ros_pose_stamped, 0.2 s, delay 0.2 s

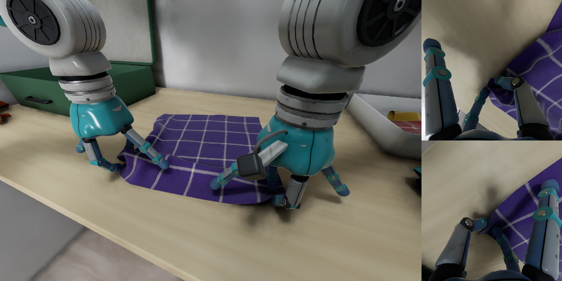R 322 -84 818, 0 0 -100, 100 0 0, 9, tips 0 -12 123, 94 0 111, 0 10 122, -95 0 110. L 376 196 817, 0 0 -100, 99 -17 0, 15, tips 0 15 123, 95 0 110, 0 -13 123, -94 0 111. Base. Head 4 34. Camera 166 6 1015, 83 6 -56, 7 -100 0
right_pose: {position: {x: 0.3223, y: -0.0837, z: 0.8175}, orientation: {x: 0.708, y: 0.706, z: -0.002, w: 0.000}}
right_gripper: {position: 0.0094}
right_thumb: {thumb_x: 0.0000, thumb_y: -0.0124, thumb_z: 0.1229}
right_index: {index_x: 0.0939, index_y: 0.0000, index_z: 0.1106}
right_middle: {middle_x: 0.0000, middle_y: 0.0104, middle_z: 0.1224}
right_ring: {ring_x: -0.0950, ring_y: 0.0000, ring_z: 0.1098}
left_pose: {position: {x: 0.3763, y: 0.1957, z: 0.8165}, orientation: {x: 0.765, y: 0.644, z: 0.002, w: 0.000}}
left_gripper: {position: 0.0150}
left_thumb: {thumb_x: 0.0000, thumb_y: 0.0152, thumb_z: 0.1234}
left_index: {index_x: 0.0950, index_y: 0.0000, index_z: 0.1098}
left_middle: {middle_x: 0.0000, middle_y: -0.0133, middle_z: 0.1227}
left_ring: {ring_x: -0.0936, ring_y: 0.0000, ring_z: 0.1109}
base: {forward: 0.0000, left: 0.0000, turn_left: 0.000}
head: {pan: 0.070, tilt: 0.594}

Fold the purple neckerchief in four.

right_pose: {position: {x: 0.3178, y: -0.0836, z: 0.8174}, orientation: {x: 0.708, y: 0.706, z: -0.002, w: 0.000}}
right_gripper: {position: 0.0305}
right_thumb: {thumb_x: 0.0000, thumb_y: -0.0212, thumb_z: 0.1229}
right_index: {index_x: 0.0966, index_y: 0.0000, index_z: 0.1083}
right_middle: {middle_x: 0.0000, middle_y: 0.0210, middle_z: 0.1230}
right_ring: {ring_x: -0.0955, ring_y: 0.0000, ring_z: 0.1089}
left_pose: {position: {x: 0.3717, y: 0.1988, z: 0.8168}, orientation: {x: 0.765, y: 0.644, z: 0.001, w: 0.000}}
left_gripper: {position: 0.0334}
left_thumb: {thumb_x: 0.0000, thumb_y: 0.0222, thumb_z: 0.1232}
left_index: {index_x: 0.0955, index_y: 0.0000, index_z: 0.1089}
left_middle: {middle_x: 0.0000, middle_y: -0.0229, middle_z: 0.1228}
left_ring: {ring_x: -0.0962, ring_y: 0.0000, ring_z: 0.1088}
